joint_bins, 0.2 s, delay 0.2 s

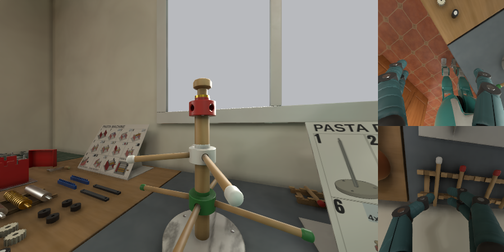R joints 65 120 -112 62 -40 65 74, 113 -788 92, 1 2 -100, 71 70 2, 24, tips 0 -21 146, 12 20 146, -12 20 147. L joints 94 65 -68 109 -78 94 -24, 419 178 189, -1 -1 -100, 0 -100 1, 126, tips 0 75 145, 12 -74 147, -12 -74 147. Torso joints 486. Base. Head -31 0. Camera 186 -46 256, 86 -51 0, -51 -86 0

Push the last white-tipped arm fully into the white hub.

127 127 128 127 128 128 133 48 128 128 128 128 128 128 128 128 128 128 128 128 128 128 128 128 255 128 128 128 128 128 128 128 128 128 128 128 128 128 128 128
